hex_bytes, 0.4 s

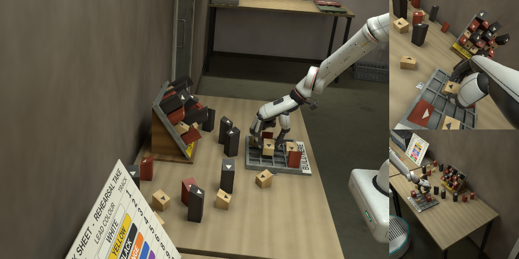R 320 739 1435, 0 100 0, -99 0 10, 34, tips 21 38 176, 34 93 178, 8 93 177, -15 61 79, -31 59 72. Base. Camera 814, 3 44 90, 100 -6 0

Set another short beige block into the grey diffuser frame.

81480680B800800800DCF800800800800800800800800800800800800800800800800800800
